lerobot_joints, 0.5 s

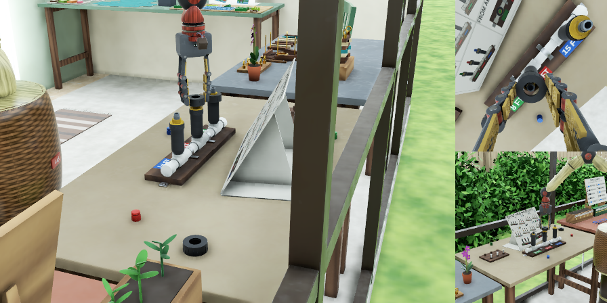R joints -15 15 34 89 0 42 -102, 573 150 184, 0 0 -100, -89 -46 0, 50. Torso joints 278. Base. Camera 797 -1336 633, -8 92 -38, 100 9 -1
{"j1.pos": -15.4, "j2.pos": 15.2, "j3.pos": 33.7, "j4.pos": 89.4, "j5.pos": 0.1, "j6.pos": 41.5, "j7.pos": -101.9, "grip.pos": 38, "t1.pos": 278.3, "forward.pos": 0.0, "left.pos": 0.0, "turn_left.pos": 0.0}

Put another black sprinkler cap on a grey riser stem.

{"j1.pos": -15.4, "j2.pos": 16.2, "j3.pos": 34.2, "j4.pos": 89.0, "j5.pos": 0.1, "j6.pos": 40.4, "j7.pos": -123.2, "grip.pos": 32, "t1.pos": 278.3, "forward.pos": 0.0, "left.pos": 0.0, "turn_left.pos": 0.0}
